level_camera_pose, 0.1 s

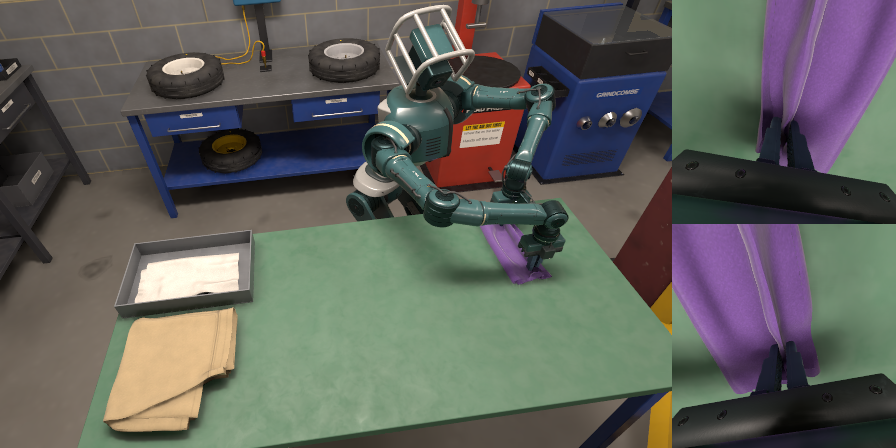R 552 988 833, 2 100 0, 99 -2 15, 8. L 523 988 1030, 1 100 -1, -99 1 -14, 10. Base. Camera 1823, -3 69 73, 100 5 0
R638747458502600500599498515008 L631747507501600499401501486010 B500500500

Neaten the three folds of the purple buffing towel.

R637747458501600500599499515004 L630747508501600499401501486006
